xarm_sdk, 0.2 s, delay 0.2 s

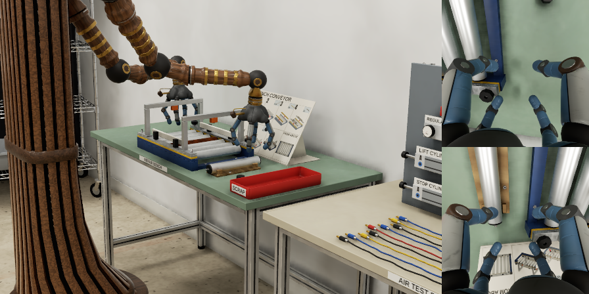R 716 -256 891, 0 12 -99, 71 70 9, 100, tips 0 -60 179, 59 0 178, 0 59 179, -60 0 179. L 717 331 891, 0 -12 -99, -71 70 -9, 98, tips 0 60 179, 59 0 179, -3 -58 178, -60 0 179. Base. Camera -934 -2466 1568, 54 80 -24, 83 -56 0
right.set_servo_cartesian([716.1, -256.2, 891.1, 175.0, -4.9, 135.2])
right.set_gripper_position(434)
right.move_thumb(0.0, -59.9, 178.6)
right.move_index(59.2, -0.2, 178.5)
right.move_middle(0.1, 59.5, 178.7)
right.move_ring(-59.6, 0.0, 179.0)
left.set_servo_cartesian([717.0, 330.5, 891.2, -175.1, -5.0, -135.3])
left.set_gripper_position(428)
left.move_thumb(0.0, 59.8, 178.6)
left.move_index(59.1, -0.2, 178.6)
left.move_middle(-2.9, -58.2, 178.2)
left.move_ring(-59.5, -0.3, 178.7)
base.move(0.0, 0.0, 0.0)

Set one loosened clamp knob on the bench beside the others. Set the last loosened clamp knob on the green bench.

right.set_servo_cartesian([719.5, -256.4, 890.4, 175.0, -5.0, 135.2])
right.set_gripper_position(428)
right.move_thumb(0.0, -57.9, 178.6)
right.move_index(57.3, -0.2, 178.4)
right.move_middle(0.1, 57.1, 178.7)
right.move_ring(-57.3, 0.0, 179.0)
left.set_servo_cartesian([720.4, 330.9, 890.9, -175.3, -4.9, -135.2])
left.set_gripper_position(425)
left.move_thumb(0.0, 57.3, 178.6)
left.move_index(56.8, -0.2, 178.7)
left.move_middle(0.3, -56.7, 178.3)
left.move_ring(-57.1, -0.3, 178.7)
base.move(-0.1, -0.1, 0.0)
